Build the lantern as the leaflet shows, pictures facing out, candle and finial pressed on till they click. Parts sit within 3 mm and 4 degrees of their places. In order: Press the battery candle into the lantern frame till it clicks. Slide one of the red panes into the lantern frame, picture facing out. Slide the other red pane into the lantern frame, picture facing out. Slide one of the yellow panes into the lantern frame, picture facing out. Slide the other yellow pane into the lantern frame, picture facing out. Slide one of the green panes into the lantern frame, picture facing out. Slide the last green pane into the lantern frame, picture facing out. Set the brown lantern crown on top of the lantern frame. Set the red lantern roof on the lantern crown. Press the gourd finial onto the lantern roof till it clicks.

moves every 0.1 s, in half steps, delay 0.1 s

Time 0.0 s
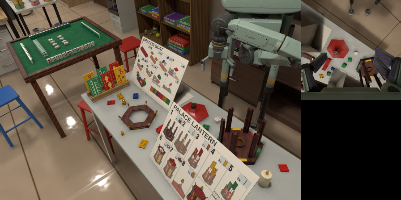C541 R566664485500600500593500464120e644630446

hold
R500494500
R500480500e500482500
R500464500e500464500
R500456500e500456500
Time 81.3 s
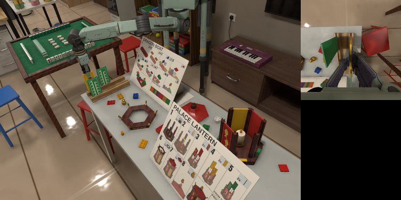C541 R388682539500600500444500583003e477623554

R500400500
R500388500
R502390497499500502500
R509388485495502506500
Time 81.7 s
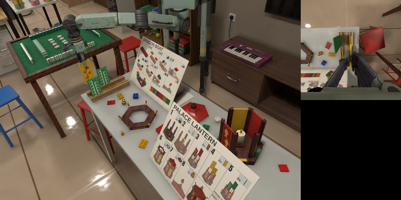C541 R388659538499600500444500583003e474616561

R521396466489504511500
R542414436480508522500e585446462
R558434416472512529500e630460427
R572450404468514531500e646488413
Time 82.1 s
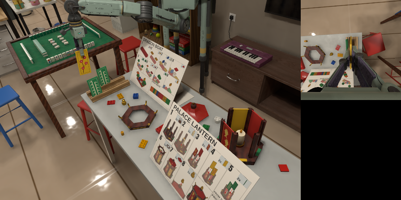C541 R396640526484598486449504586003e490606554

R578458406471516528500e639518418
R587462413474514518500e618538430
R597462421479512507500e591550444
R608462429484512498500e578538462
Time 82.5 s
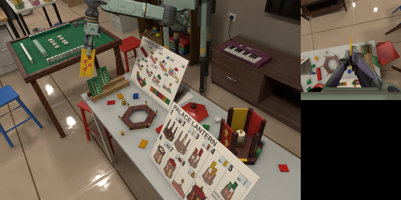C541 R415631507468590470457515589003e516613539

R615466440489512489500e573512484
R615468453489512484500e572490498
R618466462491512483500e573484504
R619468471493510482500
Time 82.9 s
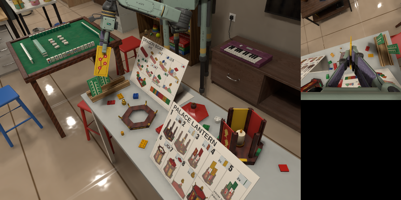C541 R440623496472589464467526591003e534613537

R620470479495510484500
R614472490497510485500
R609472496497510485500
R584480499497508488500
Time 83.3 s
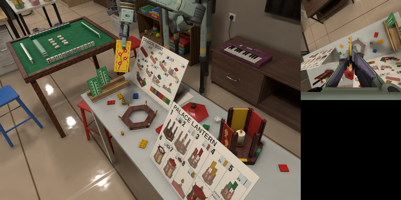C541 R465616493479590462477533591003e550611541

R556488500500506490500
R527496501
hold
hold
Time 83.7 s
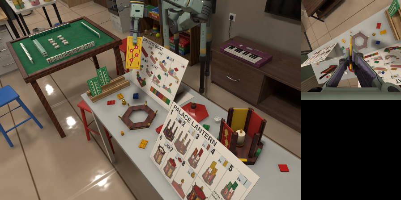C541 R473615493481591462481534592003e555610542

hold
hold
hold
B502503500
B505508500
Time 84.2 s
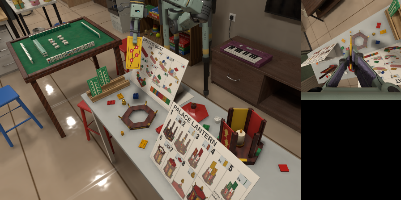C541 R473615493482591462481534592003e555610542

R501500498 B509514500
B513520500
B516524500
B518528500
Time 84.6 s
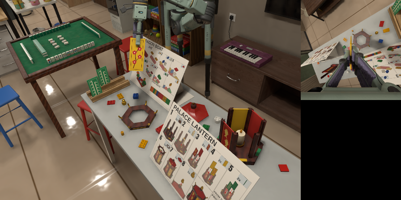C541 R479615486482591462481534592003e560610534

B521532500
B523536500
B525539500
B527541500
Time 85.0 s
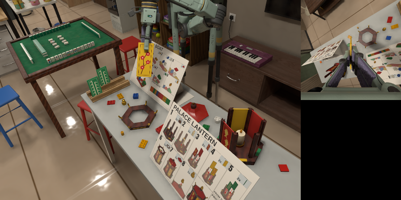C541 R489615471482591462481534592003e571610520

B527542500
B527542500
B527542500
B526540500
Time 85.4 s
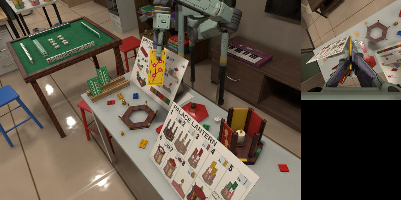C541 R502615453482591463481534592003e584610502

B526540500
B524537500
B522534500
B519530499
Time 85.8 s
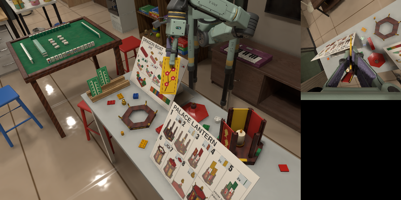C541 R514615438482591463481534592003e595610487

B516525499
B514520500
B510515501
B506509500
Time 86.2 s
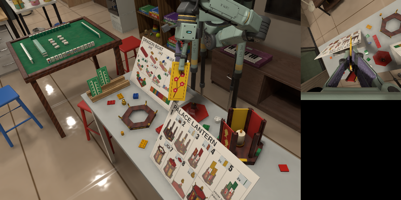C541 R520615429482591463481534592003e602610478

B503504500
hold
hold
hold
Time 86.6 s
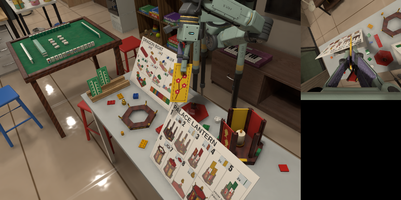C541 R520615428482591462481534592003e602610477

hold
hold
R519500489500502497500
R540500478496504495500
R571500461495506491500
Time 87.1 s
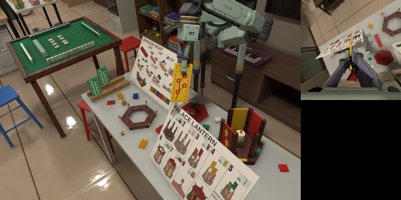C541 R523615426483591462483535592003e604610477

R595500450494508488500
R609500441494510485500
R615502437495512484500
R613512439503512482500
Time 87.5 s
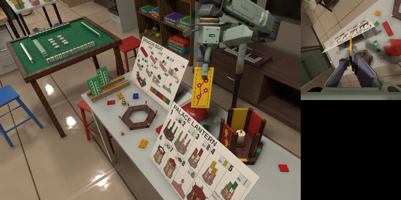C541 R544615415488591459493540591003e615612480

R611528442513512483500
R603552446528514484500
R588572455539514485500
R572584462544512489500
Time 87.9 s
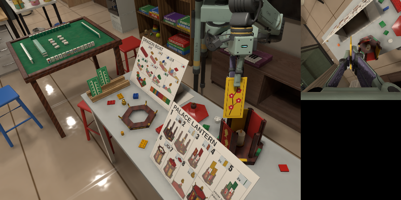C541 R567623403495596474506526596003e614615478

R558584471543510490500e446508475
R535570484528506494500e470504487
R515548494510502497500
R503526500
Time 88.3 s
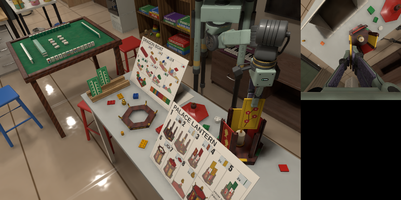C541 R578639398499600500513500599003e608618474

hold
R497500500
hold
hold
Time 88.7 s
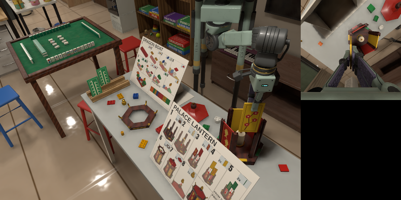C541 R578641398499600500513500599003e609618474

hold
R500500500
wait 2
R500502500
R497506500500502500500
R496510499
R498510499
R500512500
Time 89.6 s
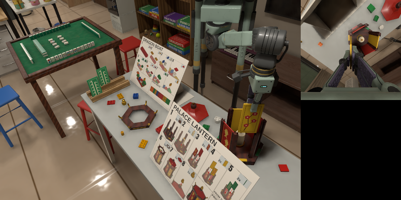C541 R577643398500600500514500599003e609619474

R500512500
R500510500
R500506500
hold
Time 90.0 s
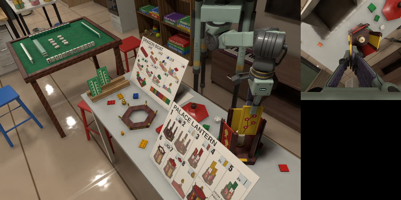C541 R577645398500600500514500599003e611620474

hold
R500510500
R500520500
R500536500
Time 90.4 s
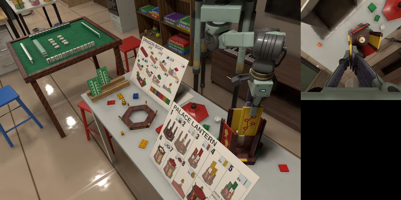C541 R577647398500600500514500599003e612622474

R500548500
R500562500
R500572500
R502580501
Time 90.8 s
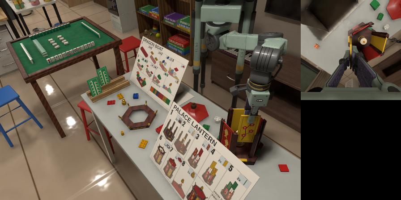C541 R577660398500600500514500599003e618628474

R500580500e525522504
R501572498e519514505
R500558500
R502548501
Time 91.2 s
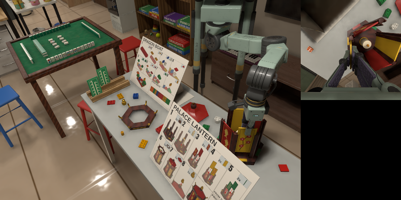C541 R577676398500600500514500599003e622633474

R500534500
R500520500
R500514500
hold
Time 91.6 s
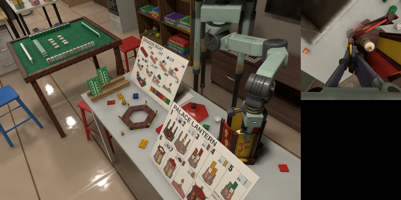C541 R577681398499600500514500599003e623636474

hold
R500502500500500500510
hold
hold
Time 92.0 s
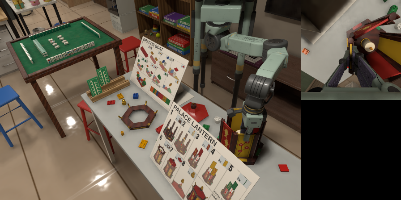C541 R577682398500600500514500599010e624636474

hold
hold
hold
hold
hold
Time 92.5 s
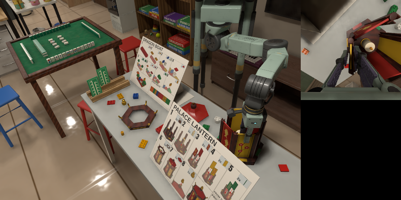C541 R577682398500600500514500599016e624636474

R500480500
R500458500
R496434502
R488422509497504500500
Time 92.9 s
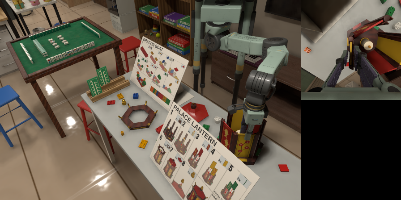C541 R577674398499600500514500599016e622632475

R472434524489512501500
R451454543479522504500
R431476560472530504500
R415484573468536503500
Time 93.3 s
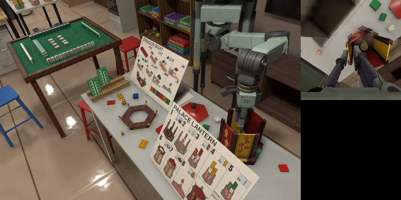C541 R567663406497599486528515595016e628627480

R406488582469538501500
R406490582473538502503
R403490582479540501500
R403488582484540498500
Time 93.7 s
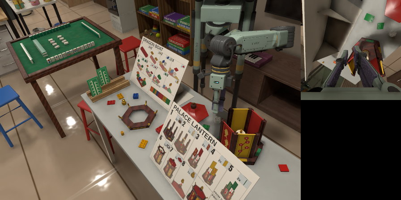C541 R547660424490594467553533578019e632624484

R403488582488540496500
R405490583492538497500
R408490583497538498500e454494474
R405490583500540497500
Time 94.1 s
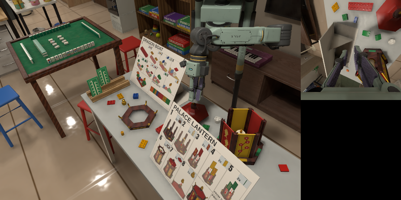C541 R527658442483592464574536557019e624621480

R406490582501540496500e433514458
R409490581500538497500e425520457
R409490581500538497500e425506467
R409490581500538497503e422490477
